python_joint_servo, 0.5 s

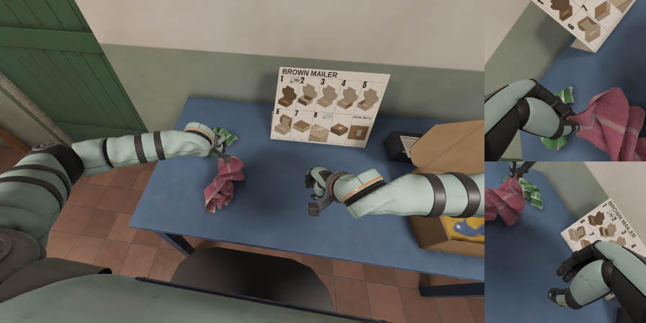R joints 60 62 -84 139 51 -88 112, 343 -139 212, 0 0 -100, 97 25 0, 20, tips 13 23 104, 18 55 105, 4 56 106. L joints 46 47 -64 105 48 -76 87, 477 148 146, 0 0 -100, -99 13 0, 0, tips 12 -31 105, 18 -42 105, 3 -39 106. Torso joints 384. Base. Head 9 54. Camera 73 11 705, 56 9 -82, 15 -99 0
right.servo_j([1.046, 1.077, -1.460, 2.427, 0.891, -1.529, 1.961])
right.gripper.move(0.020)
right.move_thumb(0.013, 0.023, 0.104)
right.move_index(0.018, 0.055, 0.105)
right.move_middle(0.004, 0.056, 0.106)
left.servo_j([0.802, 0.824, -1.123, 1.832, 0.843, -1.330, 1.521])
left.gripper.move(0.000)
left.move_thumb(0.012, -0.031, 0.105)
left.move_index(0.018, -0.042, 0.105)
left.move_middle(0.003, -0.039, 0.106)
torso.move(0.384)
base.move(0.000, 0.000, 0.000)
head.move(0.149, 0.948)

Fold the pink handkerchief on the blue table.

right.servo_j([1.048, 1.078, -1.459, 2.429, 0.894, -1.531, 1.961])
right.gripper.move(0.021)
right.move_thumb(0.013, 0.022, 0.104)
left.servo_j([0.876, 0.887, -1.095, 1.976, 0.990, -1.478, 1.602])
left.gripper.move(0.001)
left.move_thumb(0.014, -0.044, 0.101)
left.move_index(0.017, -0.035, 0.102)
left.move_middle(0.004, -0.035, 0.104)
torso.move(0.383)
